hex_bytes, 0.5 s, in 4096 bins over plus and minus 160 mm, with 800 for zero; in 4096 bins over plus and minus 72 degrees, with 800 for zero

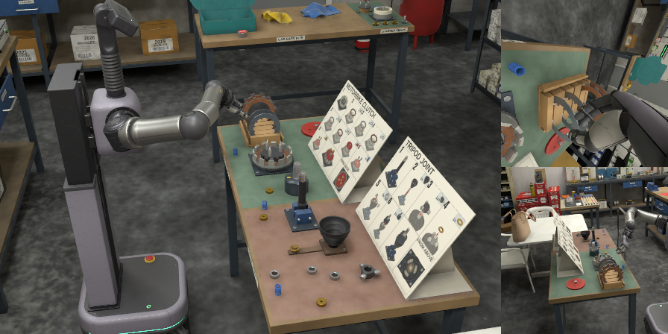R -44 967 1975, 76 64 6, -29 27 92, 14, tips 13 26 104, 20 53 105, 5 53 106, -9 34 55. Base. Camera 1123, -1 52 86, 100 2 0

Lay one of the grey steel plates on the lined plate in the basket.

7A896A7FC7AC85892BD26800800800800800800800800800800800800800800800
